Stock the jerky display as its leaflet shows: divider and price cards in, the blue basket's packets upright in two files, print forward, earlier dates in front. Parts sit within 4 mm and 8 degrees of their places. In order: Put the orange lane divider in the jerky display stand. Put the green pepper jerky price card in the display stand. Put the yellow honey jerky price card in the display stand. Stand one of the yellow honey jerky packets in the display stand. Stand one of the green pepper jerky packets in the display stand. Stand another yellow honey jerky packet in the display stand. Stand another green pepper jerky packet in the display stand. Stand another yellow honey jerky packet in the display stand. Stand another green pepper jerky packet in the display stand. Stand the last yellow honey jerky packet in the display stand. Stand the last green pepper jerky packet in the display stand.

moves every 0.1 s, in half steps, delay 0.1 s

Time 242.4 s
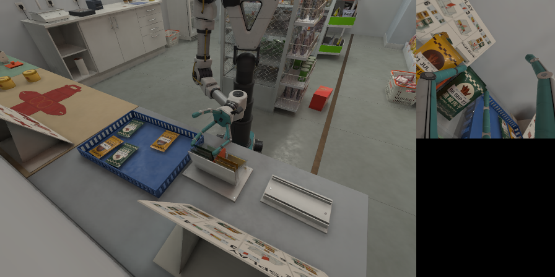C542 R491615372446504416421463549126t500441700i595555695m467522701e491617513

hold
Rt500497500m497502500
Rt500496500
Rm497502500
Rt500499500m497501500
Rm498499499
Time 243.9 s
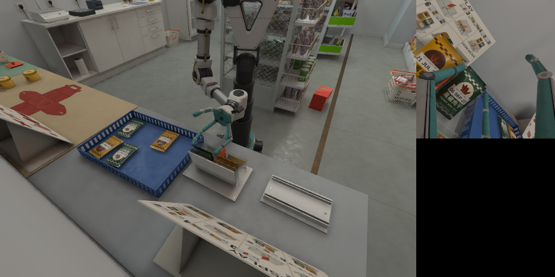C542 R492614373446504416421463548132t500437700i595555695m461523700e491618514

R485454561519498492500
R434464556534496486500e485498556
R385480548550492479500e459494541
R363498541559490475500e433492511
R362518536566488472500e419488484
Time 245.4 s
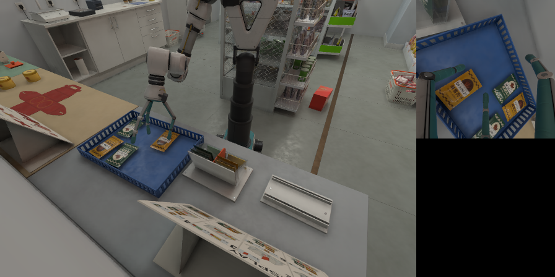C542 R441629398483591462402480496132t500437700i595555695m461523700e458607505

hold
hold
Rt500507500m491505500
hold
hold
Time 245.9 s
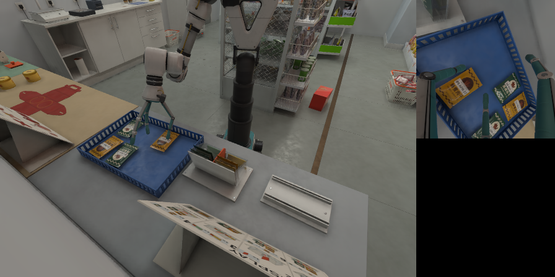C542 R440629398483591463402480496133t500441700i595555695m457525700e458607504

R502498501
Rm498500500
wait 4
R499512495511502497500
R495528485521502492500
R490544478530502485500
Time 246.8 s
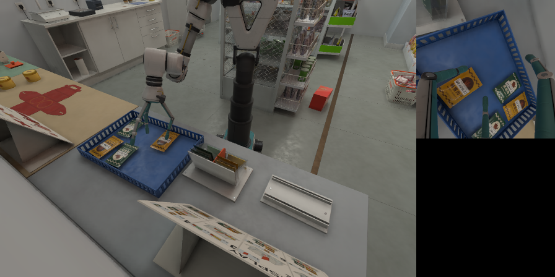C542 R440630398484593466402481496135t500444700i595555695m452527700e458606504

R490548478531502484500
R493544484524502487500
R498538492516502493500
R499534497508500498500
R502534501
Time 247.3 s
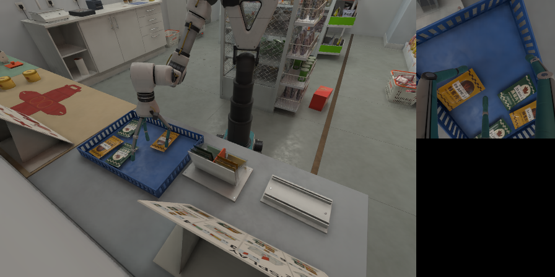C542 R438641395492598484401492495135t500444700i595555695m452527700e457603491

R502534501
R502534501
R502522501
hold
hold
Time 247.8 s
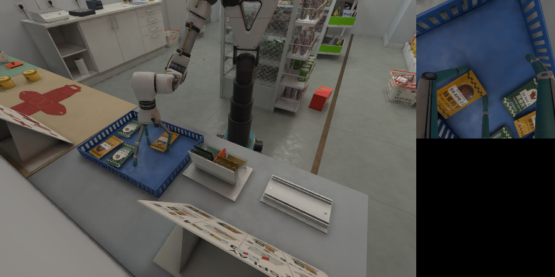C542 R438648395492599485401492494135t500444700i595555695m452527700e458604492

hold
Rt500507500m512494500
hold
hold
Rt500505500m508494499
Rt500508499m508491499
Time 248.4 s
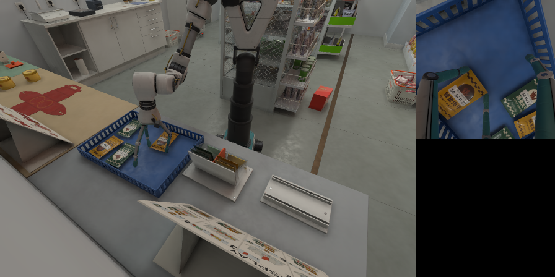C542 R438648395492598484401491494127t500448700i595555695m460525700e458604492

Rt500509499m509489499
Rt500510499m508487499
Rt500511499m507485499
Rt500513499
hold
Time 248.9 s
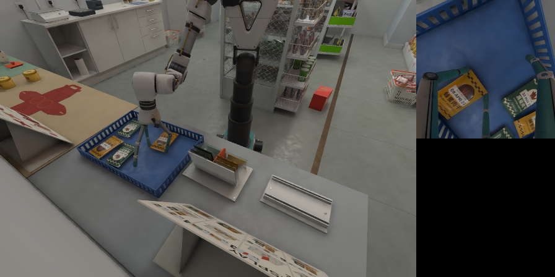C542 R438648395492598484401491494126t500449699i595555695m459524701e458604492

hold
R506484506490502505500
R509470512478502513500e497514552
R511454521466504517500
R513446524459504522500
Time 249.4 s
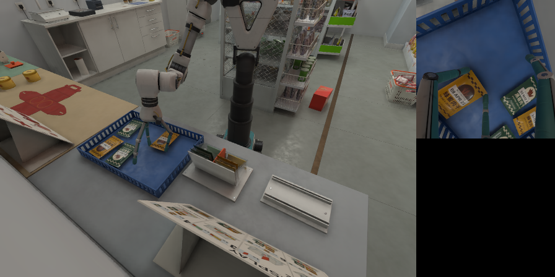C542 R439645395488597477401487496126t500450699i595555695m458524701e459605496

R514442527455504524500
R518442532454504526500
R522438541448506529500
R527438551441506532500
R532440559437508535500e566510670
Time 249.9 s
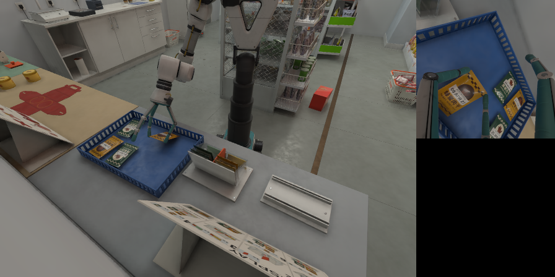C542 R440632400470580447405469507126t500450699i595555695m458524701e462610518

R535442563437506535500
R536432552443506533500
R539418535446504531500
R543396507456504527500e580504546
R548384482464504521500e560512497
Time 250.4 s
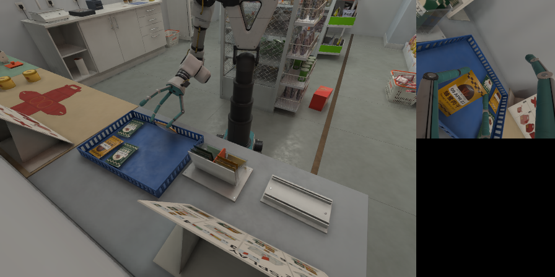C542 R446614409453542422415456528126t500450699i595555695m457524701e480611549

R565386457472502516500e553524448
R583400440479502511500e559530417
R602420428486502508500e570530400
R611434420489502507500e574522393
R618454417492500505500e578514397
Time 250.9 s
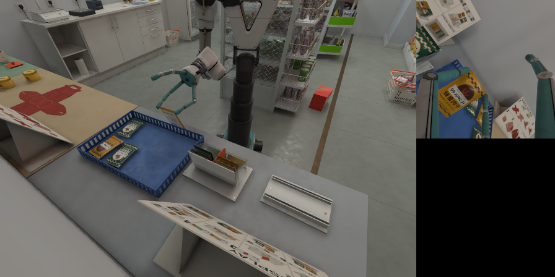C542 R462592398448523418420453538126t500450699i595555695m457524701e494616539

R623470415492500505500e577508406
R628486416e575500414
R630498415495498501500e572494419
R630504415496498502500e565488423
R630506415496498502500e534488413
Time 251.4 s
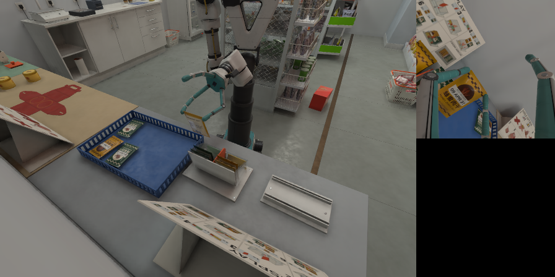C542 R488587380447518417421453540126t500450699i595555695m457524701e512618518

R626506419496498502500e523486411
R615504425e524484417
R592504441497498501500e530482434
R571500456e518486448
R542500476e501492468
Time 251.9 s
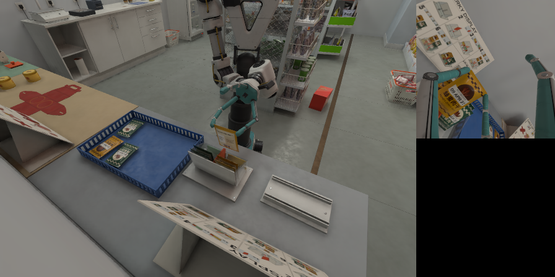C542 R512588363447515417422453541126t500450699i595555695m457524701e520614500

hold
R505498499500500500500
hold
hold
R502522504494500506500
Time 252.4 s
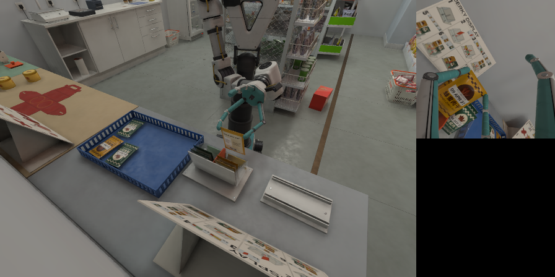C542 R516589361447515417422453541126t500450699i595555695m457524701e520613496

R504548505488500512500
R504582505486500512500
R505598503487500511500
R503606499489500507500
R501596498491500507500
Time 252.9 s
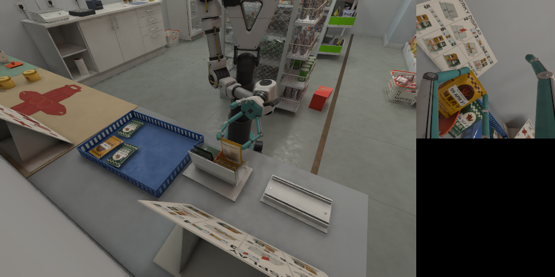C542 R516602362446505416426451545126t500450699i595555695m457524701e514615499

R499562497492500505500
R498530499
hold
hold
hold
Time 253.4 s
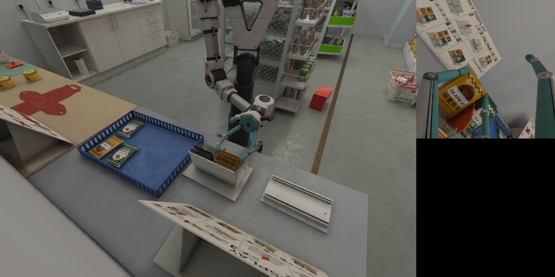C542 R516612361445500416427451548126t500450699i595555695m457524701e509615498

hold
R505504503t500501500m504498500
R506510506m502499500
R506512506t500501500
R506510506
hold
Rm501497500
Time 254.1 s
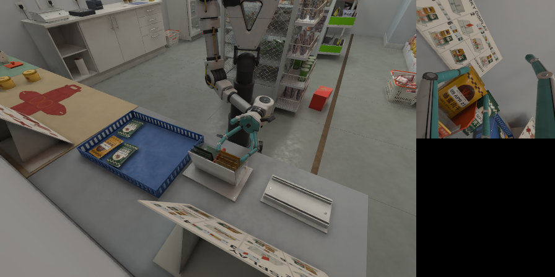C542 R516614362445500416427451548128t500449699i595555695m457526701e509615499

hold
R502498501
hold
Rt500496500m497502500
hold
